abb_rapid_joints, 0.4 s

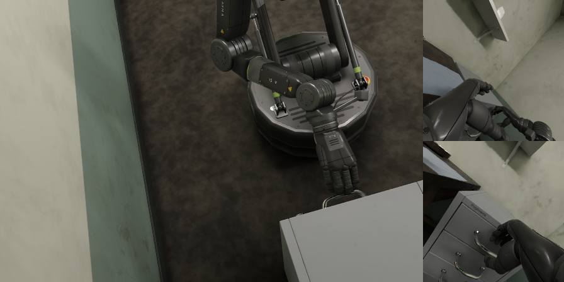R joints 24 17 -28 102 -13 -54 38, 587 -147 80, 43 0 -90, 90 0 43, 34, tips 15 23 124, 21 71 126, 4 71 125, -12 72 122, -28 74 109. L joints 42 46 -55 86 -1 37 131, 521 100 206, -14 -99 -1, -95 14 -27, 96, tips 15 12 123, 21 -106 124, 4 -106 125, -13 -107 122, -28 -104 102. Torso joints 187. Camera 877 -378 1021, -47 -5 -88, 23 96 -18
T_ROB_R: MoveAbsJ [23.8,16.9,-27.9,102.4,-12.7,-53.7,38.4], vmax, fine, tool0;
T_ROB_R: g_MoveTo 33.7;
T_ROB_R: Set_thumb [15.2,22.5,124.4];
T_ROB_R: Set_index [21.0,71.2,125.6];
T_ROB_R: Set_middle [4.0,71.3,125.2];
T_ROB_R: Set_ring [-12.4,72.1,121.8];
T_ROB_R: Set_little [-27.5,73.9,109.1];
T_ROB_L: MoveAbsJ [41.8,45.7,-54.9,85.6,-1.1,37.2,131.3], vmax, fine, tool0;
T_ROB_L: g_MoveTo 96.0;
T_ROB_L: Set_thumb [15.0,11.9,123.1];
T_ROB_L: Set_index [21.1,-105.6,124.2];
T_ROB_L: Set_middle [4.0,-106.2,125.3];
T_ROB_L: Set_ring [-12.6,-106.9,121.5];
T_ROB_L: Set_little [-28.1,-104.4,102.2];
Set_torso [186.8];

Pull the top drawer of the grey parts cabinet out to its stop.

T_ROB_R: MoveAbsJ [24.5,14.9,-27.9,93.5,-15.4,-46.3,40.2], vmax, fine, tool0;
T_ROB_R: g_MoveTo 28.6;
T_ROB_R: Set_thumb [15.2,26.5,124.4];
T_ROB_R: Set_index [21.0,67.2,125.6];
T_ROB_R: Set_middle [4.0,68.3,125.2];
T_ROB_R: Set_ring [-12.5,68.1,121.8];
T_ROB_R: Set_little [-27.5,69.9,109.1];
